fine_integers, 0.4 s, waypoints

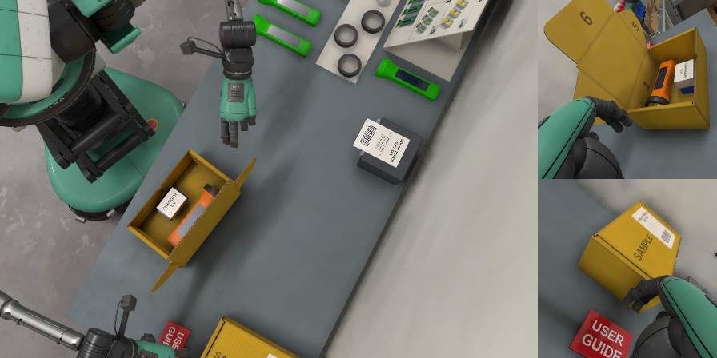R 725 -152 67, -3 5 -100, 89 46 0, 75, tips 15 1 125, 23 92 126, 6 92 125, -10 41 66, -21 39 60. L 435 275 144, 13 -11 -98, -73 66 -17, 72, tips 15 -3 125, 24 -90 125, 7 -91 125, -10 -40 66, -21 -39 60. Base. Camera 746 123 1339, -13 11 -99, 64 77 0
72471,-15245,6660,-16126,-26404,-448,7546,1470,143,12481,2348,9186,12578,621,9191,12547,-952,4056,6572,-2064,3919,5971,43518,27512,14386,-12409,27941,-2407,7225,1525,-339,12457,2384,-9043,12537,667,-9084,12547,-1000,-4019,6581,-2111,-3935,5953,0,0,0

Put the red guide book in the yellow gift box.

72436,-15215,1996,-16130,-26409,-449,7559,1480,122,12480,2346,9204,12577,624,9123,12548,-957,4069,6555,-2037,3918,5987,43550,27503,14334,-12406,27943,-2400,7301,1518,-348,12463,2312,-9019,12539,668,-9014,12549,-1001,-4017,6587,-2080,-3940,5963,-10,-2,-1
